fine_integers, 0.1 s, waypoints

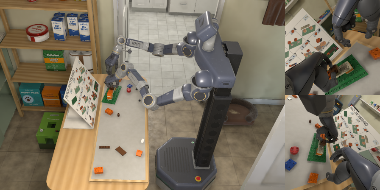R 616 -239 968, 0 1 -100, 58 82 0, 42, tips 15 18 124, 24 75 126, 7 75 126, -10 40 66, -21 39 59. L 615 -107 933, 0 0 -100, -98 19 0, 8, tips 18 -31 106, 18 -62 108, 6 -45 62, -10 -43 56, -22 -42 51. Base. Camera 439 1408 2253, -2 -74 -67, -100 -1 4
61615,-23914,96778,-9497,-29900,-91,4234,1475,1795,12411,2353,7529,12561,666,7531,12564,-967,4004,6569,-2150,3874,5915,61501,-10724,93313,19983,-24225,14,831,1784,-3055,10639,1823,-6225,10787,605,-4547,6242,-999,-4308,5561,-2192,-4219,5071,0,0,0

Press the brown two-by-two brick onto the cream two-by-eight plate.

61600,-24010,96770,-9629,-29862,3,4218,1498,1774,12407,2351,7535,12559,663,7525,12568,-970,4005,6524,-2087,3887,5755,61502,-10833,93311,19825,-24310,-5,0,1821,-3335,10412,1909,-5716,10546,607,-4468,6324,-1013,-4337,5550,-2155,-4218,5064,-34,41,1
